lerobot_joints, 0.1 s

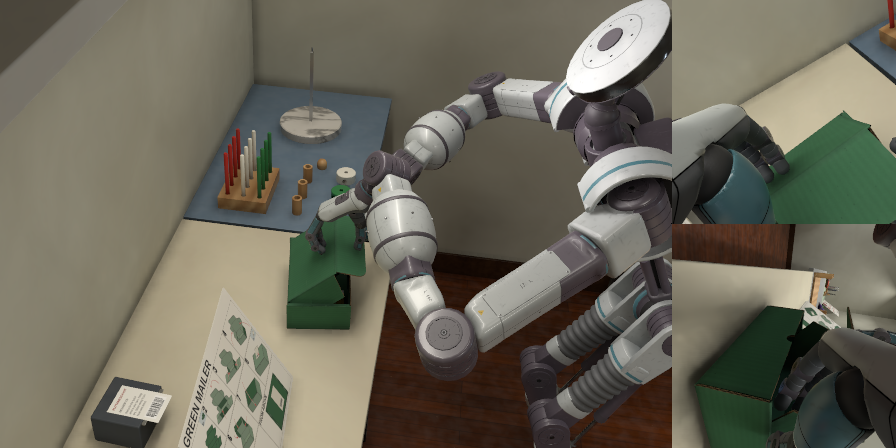R joints 69 60 -67 121 40 -21 -49, 686 -115 913, 87 13 -48, -16 99 -3, 27, tips 21 37 153, 30 82 155, 6 87 154. L joints 87 32 -65 117 40 -99 70, 675 15 990, -7 -1 -100, -100 -2 7, 67, tips 20 -13 153, 30 -100 155, 6 -101 154. Torso joints 468. Base. Camera 635 1609 2243, 3 -80 -60, -100 -6 3
{"right_j1.pos": 68.7, "right_j2.pos": 60.0, "right_j3.pos": -67.2, "right_j4.pos": 121.4, "right_j5.pos": 40.4, "right_j6.pos": -21.3, "right_j7.pos": -48.9, "right_grip.pos": 23, "right_thumb_x.pos": 21.4, "right_thumb_y.pos": 36.8, "right_thumb_z.pos": 153.1, "right_index_x.pos": 30.1, "right_index_y.pos": 81.9, "right_index_z.pos": 154.8, "right_middle_x.pos": 5.8, "right_middle_y.pos": 86.9, "right_middle_z.pos": 154.4, "left_j1.pos": 86.6, "left_j2.pos": 32.1, "left_j3.pos": -64.5, "left_j4.pos": 117.0, "left_j5.pos": 40.4, "left_j6.pos": -98.9, "left_j7.pos": 70.0, "left_grip.pos": 56, "left_thumb_x.pos": 20.0, "left_thumb_y.pos": -13.2, "left_thumb_z.pos": 153.2, "left_index_x.pos": 29.6, "left_index_y.pos": -99.8, "left_index_z.pos": 154.7, "left_middle_x.pos": 5.6, "left_middle_y.pos": -101.0, "left_middle_z.pos": 154.4, "t1.pos": 467.6, "forward.pos": 0.0, "left.pos": 0.0, "turn_left.pos": 0.0}

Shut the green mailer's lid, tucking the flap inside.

{"right_j1.pos": 69.8, "right_j2.pos": 60.2, "right_j3.pos": -67.9, "right_j4.pos": 121.3, "right_j5.pos": 42.5, "right_j6.pos": -21.4, "right_j7.pos": -49.0, "right_grip.pos": 24, "right_thumb_x.pos": 21.5, "right_thumb_y.pos": 36.2, "right_thumb_z.pos": 153.2, "right_index_x.pos": 29.6, "right_index_y.pos": 81.2, "right_index_z.pos": 154.7, "right_middle_x.pos": 5.4, "right_middle_y.pos": 89.2, "right_middle_z.pos": 154.7, "left_j1.pos": 86.3, "left_j2.pos": 32.2, "left_j3.pos": -65.1, "left_j4.pos": 117.3, "left_j5.pos": 39.1, "left_j6.pos": -98.5, "left_j7.pos": 70.3, "left_grip.pos": 54, "left_thumb_x.pos": 22.9, "left_thumb_y.pos": -16.2, "left_thumb_z.pos": 153.2, "left_index_x.pos": 29.5, "left_index_y.pos": -100.0, "left_index_z.pos": 154.8, "left_middle_x.pos": 5.6, "left_middle_y.pos": -100.9, "left_middle_z.pos": 154.4, "t1.pos": 467.5, "forward.pos": 0.0, "left.pos": 0.0, "turn_left.pos": 0.0}
